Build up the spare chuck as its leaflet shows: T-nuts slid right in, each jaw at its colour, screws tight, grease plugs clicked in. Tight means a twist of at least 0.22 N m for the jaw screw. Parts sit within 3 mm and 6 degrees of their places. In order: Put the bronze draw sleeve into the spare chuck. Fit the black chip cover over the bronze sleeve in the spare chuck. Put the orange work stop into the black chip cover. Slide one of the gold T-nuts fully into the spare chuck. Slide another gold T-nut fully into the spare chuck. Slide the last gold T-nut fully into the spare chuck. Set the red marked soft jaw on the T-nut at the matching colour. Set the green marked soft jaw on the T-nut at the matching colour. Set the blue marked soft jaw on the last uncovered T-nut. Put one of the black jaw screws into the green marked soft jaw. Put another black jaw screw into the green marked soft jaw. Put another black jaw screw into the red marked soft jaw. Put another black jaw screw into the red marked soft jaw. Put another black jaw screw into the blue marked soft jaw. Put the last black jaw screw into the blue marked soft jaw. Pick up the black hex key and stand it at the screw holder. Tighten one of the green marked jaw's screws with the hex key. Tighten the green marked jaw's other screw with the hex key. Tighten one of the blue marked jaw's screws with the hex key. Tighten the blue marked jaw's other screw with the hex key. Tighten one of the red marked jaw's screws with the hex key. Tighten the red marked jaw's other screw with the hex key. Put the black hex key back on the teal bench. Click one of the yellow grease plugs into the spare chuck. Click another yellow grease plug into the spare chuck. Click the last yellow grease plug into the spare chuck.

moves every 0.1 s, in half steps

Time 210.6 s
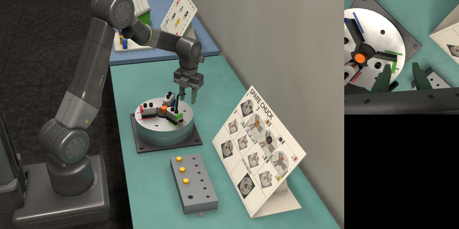C535 R517714570500600500586500448040e456600527

R501498439501510498500
R472498444500510500500
R452498459500510500500
R442500485500508500500
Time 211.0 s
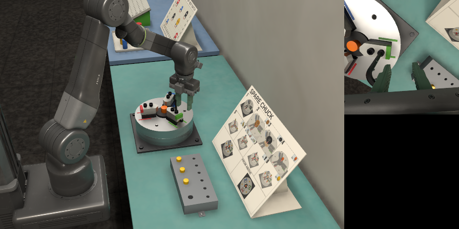C535 R510714561500600500582500442040e453596520

R442500510500508500500
R457500534500510500500
R477498549500510500500
R504500552500508500500
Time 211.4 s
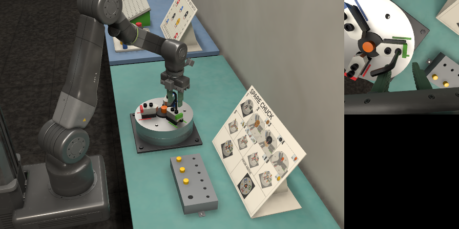C535 R503714569500600500577500437040e448595522

R527500545500510500500
R547500524500510500500
R551498504500508500500
R521498494499506504500
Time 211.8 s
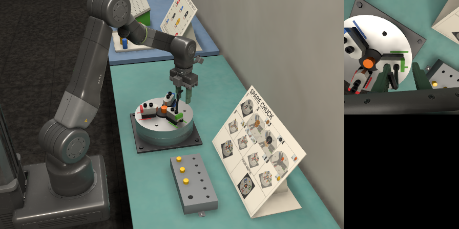C535 R512714573500600500573500432040e453600527

R485498495496502505500
R466498499494500504500
R466498499495500503500
R480500498497500503500
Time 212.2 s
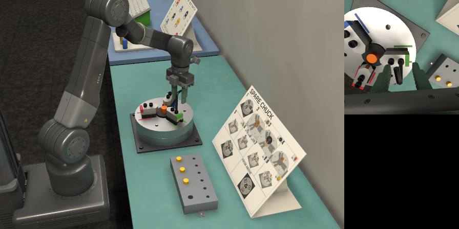C535 R506714574497600496573500431040e452600528

hold
hold
R499498497
R499498497500500500460
hold
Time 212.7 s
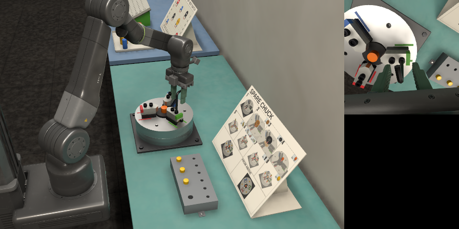C535 R506714573496600496573500431040e452600528

hold
hold
hold
hold
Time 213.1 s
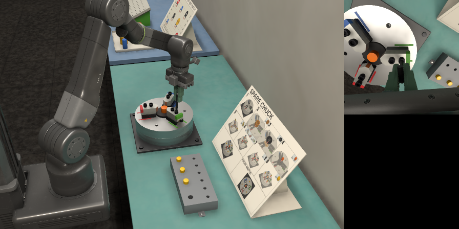C535 R506714573496600496573500431008e452600528

R497498497501506498500
R498498493504542495500
R497496489507580492500
R499496489506598494500
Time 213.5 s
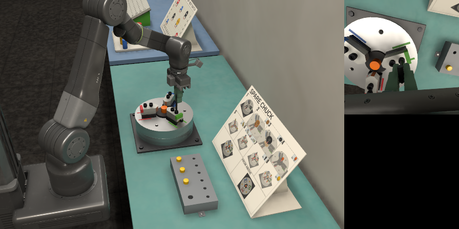C535 R506714572500600500540500408008e451598526

R499496491501600498500
R499498491499600502500
R499498491500600500500
R497498491500600500500
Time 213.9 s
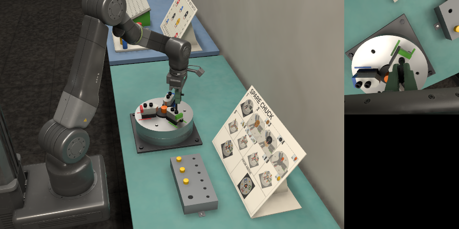C535 R506714571499600500467500406008e450597525

R496496492500600500500
R494496492500602500500
R494496494500602500500
R494496494500602500500
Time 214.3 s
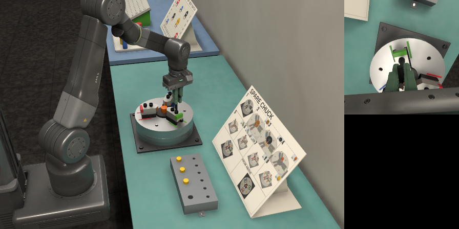C535 R505714570499600500411500454008e450597524

R493496496500594500500
R495496496501560498500
R497496497501524498500
hold
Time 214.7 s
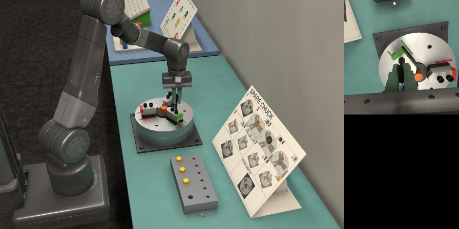C535 R505714570500600500401500486008e449596524

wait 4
R497494495
hold
hold
R499494496501492498500
R499494496500482500500
R499494497500484500500
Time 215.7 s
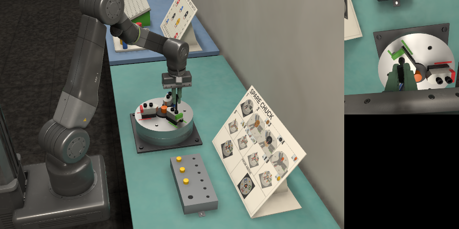C535 R505714570500600501402500480008e449596523

R499494497
R499486497
R499478497
R499472497
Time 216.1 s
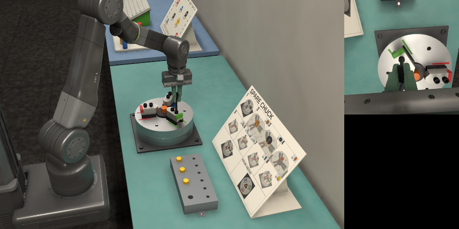C535 R505711570500600501403500477008e448595522

R499472497500498500500
R497482501500488500500
R496492505500472500500
R494498513500448500500
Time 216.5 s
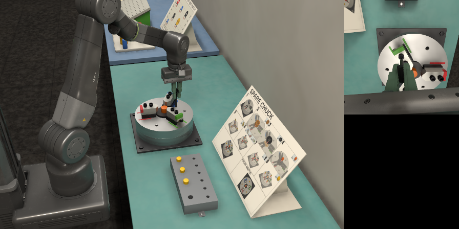C535 R504707570500600501405500467008e447595521

R490496518501426498500
R489496522501410498500
R488494523500400500500
R487496525500396500500
